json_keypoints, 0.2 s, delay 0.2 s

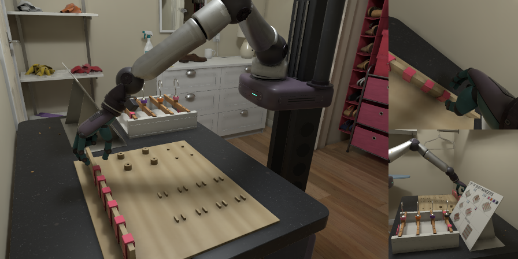R 707 225 840, 0 0 -100, 97 22 0, 34, tips 15 22 124, 23 71 125, 7 71 125, -10 40 66, -21 39 60. Base. Camera 649 987 1223, -27 -89 -37, -96 28 3
{"arm": {"points": [706.3, 225.7, 959.6, 680.1, 219.4, 839.6, 733.0, 231.4, 839.7], "thumb": [14.8, 21.9, 123.7], "index": [23.5, 70.9, 125.2], "middle": [6.6, 71.4, 124.9], "ring": [-10.0, 39.9, 65.6], "little": [-21.2, 39.3, 59.7]}, "base": [0.0, 0.0, 0.000]}

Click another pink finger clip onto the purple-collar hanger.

{"arm": {"points": [706.9, 223.9, 930.0, 680.9, 218.7, 809.9, 733.8, 230.3, 810.1], "thumb": [14.9, 21.1, 124.3], "index": [23.4, 70.7, 125.1], "middle": [6.6, 71.5, 124.7], "ring": [-10.0, 39.9, 65.8], "little": [-21.1, 39.3, 59.3]}}
